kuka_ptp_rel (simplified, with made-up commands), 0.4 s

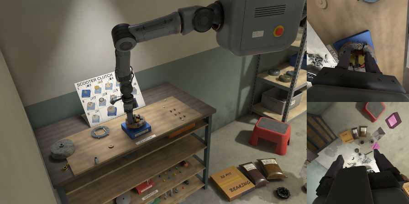R joints -46 124 18 98 -55 18 123, 453 -486 361, 0 0 -100, 0 -100 0, 94. L joints -3 87 -53 90 -34 -3 -10, 215 596 104, 0 0 -100, 99 -17 0, 44. Torso joints 650. Base. Camera -985 657 899, 85 -15 -50, -21 -98 -7

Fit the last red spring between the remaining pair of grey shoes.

L: GRIP(58.5)
